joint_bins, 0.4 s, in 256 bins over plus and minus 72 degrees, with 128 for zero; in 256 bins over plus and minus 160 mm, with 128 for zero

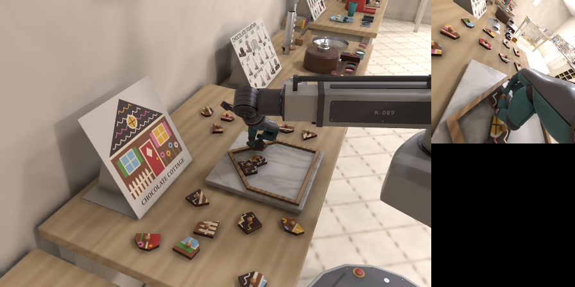R joints -35 83 66 -31 -102 122, 517 203 52, 2 1 -100, 4 -100 -1, 0, tips 18 36 104, 19 58 104, 7 32 71, -8 29 65, -17 31 56. Torso joints 670. Base. Camera -98 1014 721, 59 -59 -55, -69 -72 4

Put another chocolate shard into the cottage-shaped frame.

128 127 128 129 128 130 0 128 128 128 128 128 128 128 128 128 128 128 128 128 128 128 128 128 128 128
